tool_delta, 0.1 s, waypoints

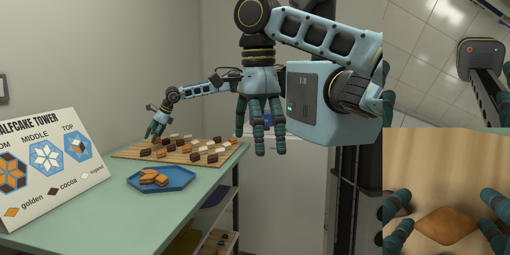R -194 342 1432, -47 88 10, 20 0 98, 70, tips 19 -43 131, 19 43 131, -19 44 131, -19 -44 131. L 120 148 566, 0 100 0, -12 0 99, 112, tips 19 66 131, 19 -66 131, -19 -66 131, -19 66 131. Base. Camera 419, -1 21 98, 100 4 0

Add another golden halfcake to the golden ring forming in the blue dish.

R490465483507500488501t500499500i500500500m500493500r500507500 L500500500500500500500 B500501500
